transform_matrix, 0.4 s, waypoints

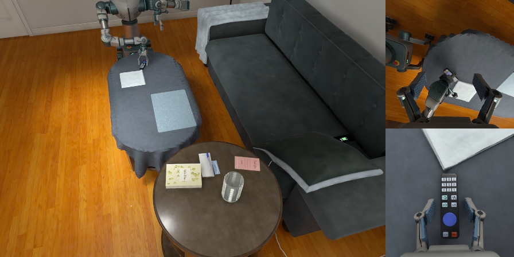R 555 44 19, 38 -17 -91, -43 -90 -1, 64. L 468 236 315, -1 0 -100, 94 33 -1, 96. Base. Camera 2718 -74 1521, -63 18 -75, 26 96 1
right matrix: 0.819 -0.432 0.378 0.555 -0.395 -0.902 -0.173 0.044 0.416 -0.007 -0.909 0.019; gripper: 0.064
left matrix: -0.332 0.943 -0.008 0.468 0.943 0.332 0.000 0.236 0.003 -0.007 -1.000 0.315; gripper: 0.096
base: 0.000 0.000 0.000

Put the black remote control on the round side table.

right matrix: 0.820 -0.431 0.377 0.555 -0.395 -0.902 -0.174 0.044 0.415 -0.006 -0.910 0.019; gripper: 0.033
left matrix: -0.332 0.943 -0.008 0.468 0.943 0.332 0.000 0.236 0.002 -0.007 -1.000 0.315
